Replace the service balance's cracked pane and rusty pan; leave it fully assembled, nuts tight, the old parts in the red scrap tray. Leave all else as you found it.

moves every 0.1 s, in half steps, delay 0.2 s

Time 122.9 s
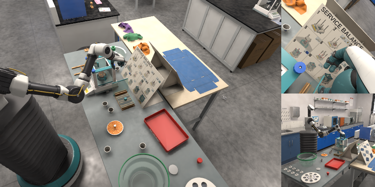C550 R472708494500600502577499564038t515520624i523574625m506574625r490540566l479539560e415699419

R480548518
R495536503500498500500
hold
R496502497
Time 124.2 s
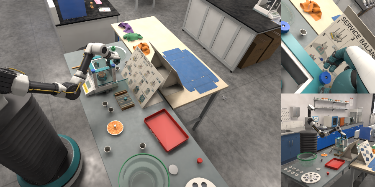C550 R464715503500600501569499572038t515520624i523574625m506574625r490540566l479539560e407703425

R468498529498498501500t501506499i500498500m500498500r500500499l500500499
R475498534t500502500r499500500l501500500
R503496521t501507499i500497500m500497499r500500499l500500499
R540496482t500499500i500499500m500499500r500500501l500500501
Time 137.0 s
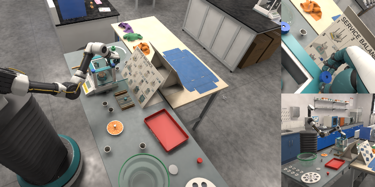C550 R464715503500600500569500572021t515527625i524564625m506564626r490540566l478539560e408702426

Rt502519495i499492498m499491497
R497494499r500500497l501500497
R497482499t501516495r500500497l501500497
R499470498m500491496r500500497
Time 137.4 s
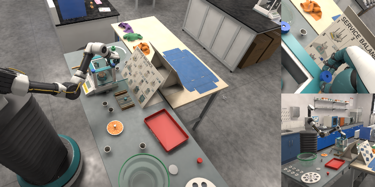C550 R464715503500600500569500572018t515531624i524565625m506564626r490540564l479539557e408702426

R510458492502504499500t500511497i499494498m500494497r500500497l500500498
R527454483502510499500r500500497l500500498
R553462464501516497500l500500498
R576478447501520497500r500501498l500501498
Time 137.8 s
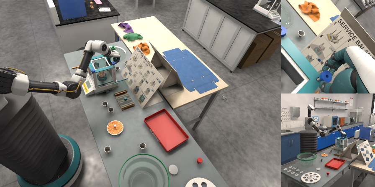C550 R465710503500600501570499571019t515530624i524565625m506563625r490540560l479539554e409701426

R585502435501520497500
R582524429501518497500
R574544427499516498500r500501499l500501499
R563556428500514500500
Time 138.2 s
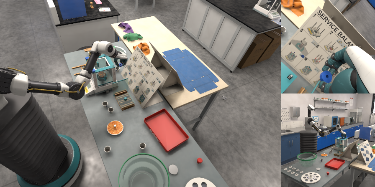C550 R480708493502600501579498562019t515530624i524564625m506563625r490540558l479540552e416696421

R552568432498512501500
R545576432496512502500r499501499l500501499
R537580434496510502500t500513496
R532584434498510501500t500512497r499501499
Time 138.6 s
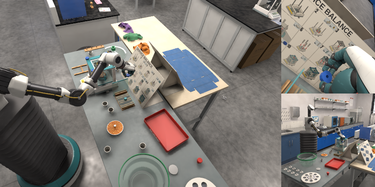C550 R494722478501600499585500553019t515530624i524564625m506563625r490541557l478541551e422696406

R530588435497510499500r500501499
R530588438499510498500
R528588443502508499500
R523590451504508500500
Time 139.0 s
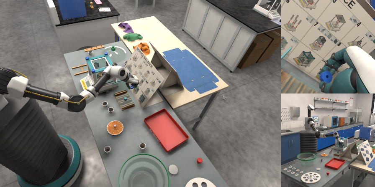C550 R500737467500600498588501548019t515530624i524564625m506563625r490542556l478542551e422697399

R512576468
R502556487t501514496
R497528499t501515495i499493498m500493497
hold
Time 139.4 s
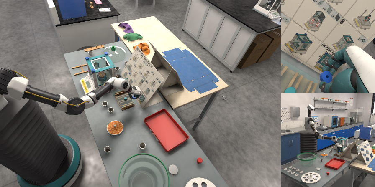C550 R505754459500600500590500544019t515530624i524564625m506563625r490543556l478542550e420700396

R496496500t500512497i499495499m501494499r500501500
Rt500511497
Rm500494498
R497508499i499494498
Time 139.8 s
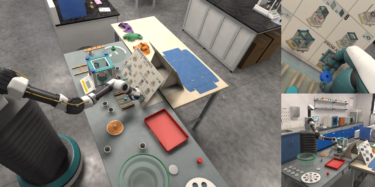C550 R505757459500600500590500544019t515530624i524565625m506564626r490543556l478542550e419701398

R496528500502500499500
R494540501
R496534500t501513496
R497520499
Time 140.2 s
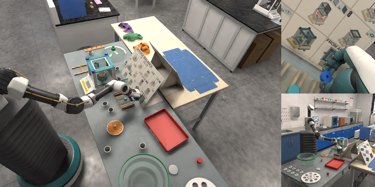C550 R505761459500600500590500544019t514530624i523564625m506564626r490543556l478542550e419701399

hold
hold
Rt502514496i499493498m500492497
Rt502515496i499492498
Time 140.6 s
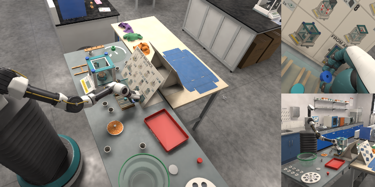C550 R505765459500600500590499544019t515531624i523565625m506564626r490543556l478542550e417703402

Rt501512496i499494498m500493497
Rt500504499i500498499m500498499
Rt500499500i500501500m500501500
Rt500497500i500503500m500503500
Rt500495500i500505500m500505500
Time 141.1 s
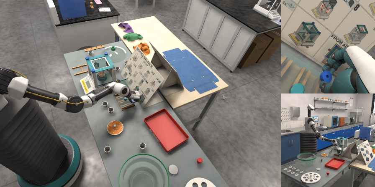C550 R505765459500600500590499544020t515530624i524565625m506565626r490543556l478542550e417703402

Rt500493500i500506500m500507499r500498504l500498504
R496498500t500492501i500503501m500505500l500499503
Rt500492501m500501500r500498507l501498505
Ri500499500r500500504l501499502
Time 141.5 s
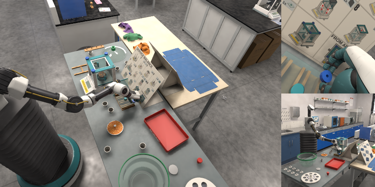C550 R505765459500600500590500544030t515526624i524571625m506571625r490542558l478541553e417703402

Rt501495501r500500504l500500502
Rl500500502
Rr500500502
Rr500500502l500500502
Rl500500502
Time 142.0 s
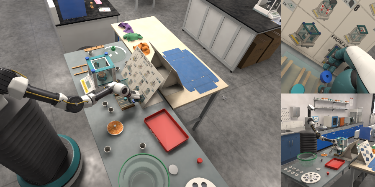C550 R505765459500600500590500544034t515521625i524571625m506571625r490541564l478540557e417702402

R496488497t500495500i500503500m500503500r500499501
R496468497
R489438504499498498500t500498500i500502500m500502500
R469412515497494499500t500502500
R447398525496492500500t500503500
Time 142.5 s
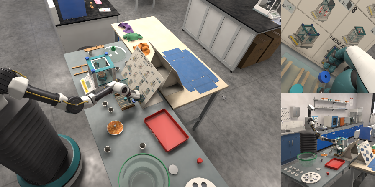C550 R505762459500600500590500544041t515517625i524573625m506573625r490540566l478540559e418702400

R432398531494492501500
R424404535495492503500
R420408537496490502500
R416414538498490501500
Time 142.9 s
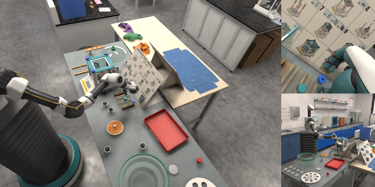C550 R495743464501600497587500549039t515520625i524573625m506573625r490540566l478540559e420700391

R416414538497490499500
R413418537499492498500
R411418538501492497500
R407422535503490496500
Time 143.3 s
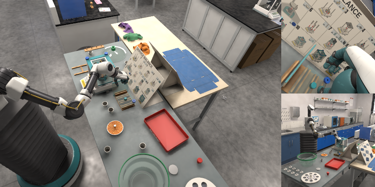C550 R479727471502600496584501554039t515520625i524573625m506573625r490540566l478540559e421699389

R403422535505490497500
R399430533505488497500
R396438535506488499500
R391454535507484501500
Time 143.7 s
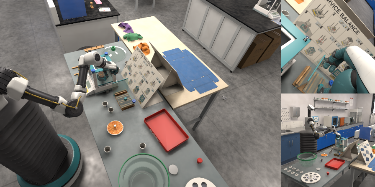C550 R461713477505600499581497559039t515520625i524573625m506573625r490540566l478540559e419702394

R387474535506482503500
R394500531501482506500
R414528527495482507500
R444548519492486507500
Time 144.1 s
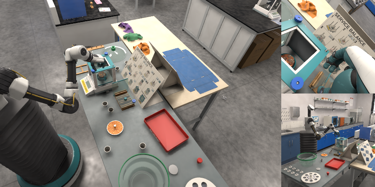C550 R440706483504600504574494567039t515520625i524573625m506573625r490540566l478540559e408711406

R474552510
R492538502
R497516499
hold
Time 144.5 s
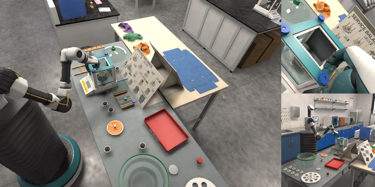C550 R430715487501600500569500573039t515520625i524573625m506573625r490540566l478540559e394718412

hold
hold
hold
hold
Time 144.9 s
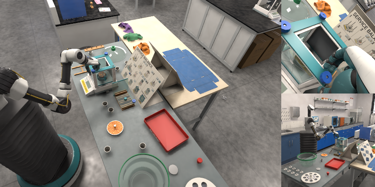C550 R430716486500600500569499573039t515520625i524573625m506573625r490540566l478540559e393719411

R498498501
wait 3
R481496515t500504500i500499500m500498500
R469494531498500501500t500509499i500496500m500496499r500500498l501500499
R478494535t501515497i499493499m500493498r500500497l501500497
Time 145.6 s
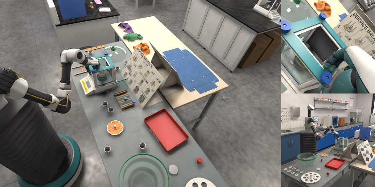C550 R430716487500600500569499572039t515520625i524573625m506573625r490540566l478540559e393719411

R505494522t500499500i500499500m501500500r500500501l501499501
R543498483m500502501r500500502l500500502
R563498445l500500502
R535496431
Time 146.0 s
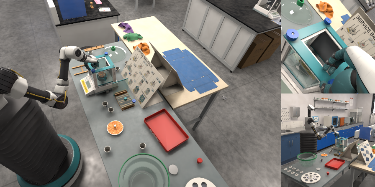C550 R427715492500600499569500573023t516530623i523568625m506568624r490540564l479539557e387719419

R494496444t493503500
R452496497t496503499
R430496543t499501500
R445496567
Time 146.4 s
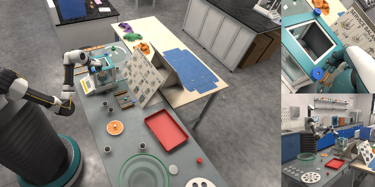C550 R434716482500600500569500572034t516522625i524571625m506571625r490540566l479539560e401716403

R485498559
R535498517
R571498463
R555498433
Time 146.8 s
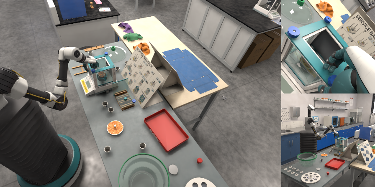C550 R426716491500600500569500572034t515522625i524571625m506572626r490540566l479539560e386720419

R512496434
R464496476t496505499
R435496527t499501499
R434496562
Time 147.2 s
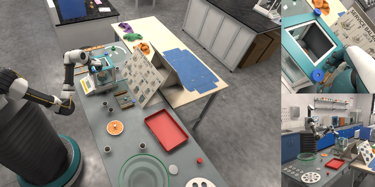C550 R435716482500600500569500572035t516521625i524571625m506571625r490540566l479539560e401716404

R466496567
R514498538
R559498483
R567498440
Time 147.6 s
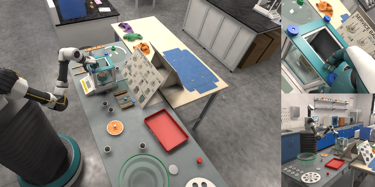C550 R425716490500600500569500572034t515522624i524571625m506572626r490540566l479539560e386720418

R528496432
R483496457t494505500
R443496509t499502500
R428496551
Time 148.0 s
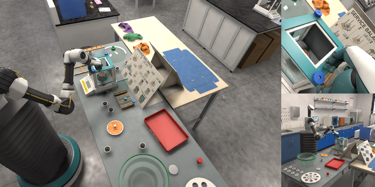C550 R436716483500600499569500572036t516521624i524571625m506571625r490540566l479539560e401716405

R453496567
R494498556
R546498504
R572498453
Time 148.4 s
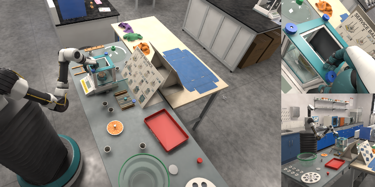C550 R426716489500600500569500572035t515522624i524572625m506573626r490540566l479539560e386720417

R548496430
R503496439
R457498487t497503500
R432496538t499501500
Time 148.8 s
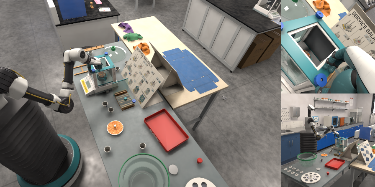C550 R435716485500600499569500572037t517520625i524571625m506571625r490540566l479539560e400716407

R438496566
R476496564
R524498528
R565498473
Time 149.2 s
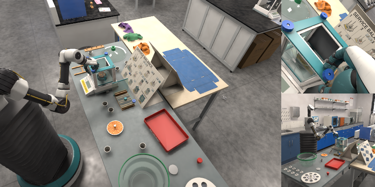C550 R427716487500600500569500572036t514522624i524572625m506574626r490540566l479539560e388720415

R563498436
R520496432t498501500
R474496466t495506499
R440496520t499501500
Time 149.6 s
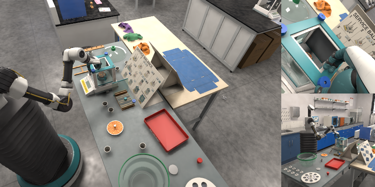C550 R434716487500600499569501572039t519518625i524571625m506571625r490540566l479539560e398717409

R431494557
R459496566t501500500
R503498546
R554498495
